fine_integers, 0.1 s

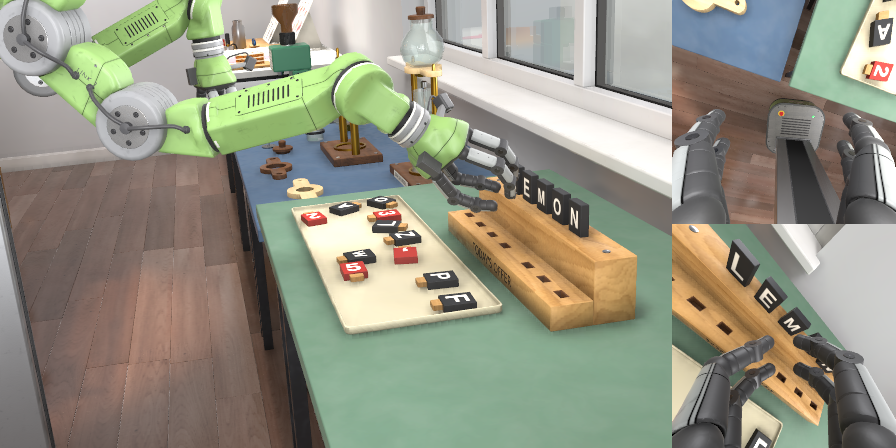R 595 -420 130, 75 -16 -64, 34 -74 59, 20, tips 18 -18 146, 18 18 147, -18 18 146, -18 -18 146. L 346 169 147, 6 -5 -100, 10 -99 5, 126, tips 18 74 147, 18 -74 147, -18 -74 147, -18 74 147. Base. Camera -14 -1406 460, 33 89 -31, 93 -36 -8
59548,-41970,12967,23720,8046,10139,2018,1811,-1797,14647,1842,1821,14667,-1842,1850,14641,-1842,-1847,14640,34601,16901,14692,30869,1519,851,12610,1842,7401,14657,1842,-7408,14653,-1842,-7409,14653,-1842,7408,14653,0,0,0

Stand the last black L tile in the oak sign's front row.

58774,-37510,12613,22244,11777,8022,1388,1811,-1345,14446,1842,1162,14407,-1842,1189,14383,-1842,-1235,14381,34603,16882,14695,30860,1519,855,12610,1842,7401,14657,1842,-7410,14652,-1842,-7410,14652,-1842,7409,14652,10,-3,0
